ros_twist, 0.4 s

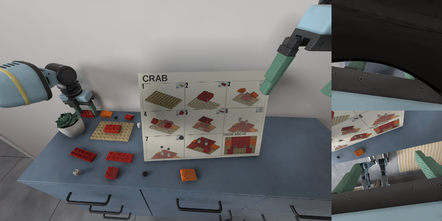R 458 -242 307, 0 0 -100, 0 -100 0, 110. L 659 403 20, 8 0 -100, -1 -100 0, 62. Base. Camera 243 4 437, 73 4 -68, 5 -100 0

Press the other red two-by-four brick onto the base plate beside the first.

right_twist: {linear: {x: 0.000, y: 0.000, z: 0.000}, angular: {x: 0.00, y: 0.00, z: 0.00}}
right_gripper: {position: 0.110}
left_twist: {linear: {x: -0.018, y: -0.043, z: 0.088}, angular: {x: 0.00, y: 0.00, z: 0.00}}
left_gripper: {position: 0.049}
cmd_vel: {linear: {x: 0.000, y: 0.000}, angular: {z: 0.000}}
